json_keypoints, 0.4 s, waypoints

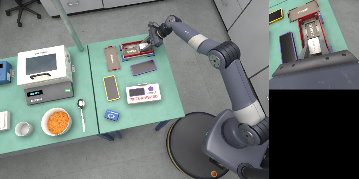R 756 -154 42, 47 49 -73, 72 -70 0, 37. Base. Camera 454 383 977, 19 -27 -94, -83 -56 -1
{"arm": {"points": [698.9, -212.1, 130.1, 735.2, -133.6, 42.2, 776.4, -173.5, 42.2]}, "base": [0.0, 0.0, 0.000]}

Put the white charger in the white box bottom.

{"arm": {"points": [698.4, -211.9, 119.4, 736.4, -134.9, 31.6, 774.1, -171.5, 31.5]}}
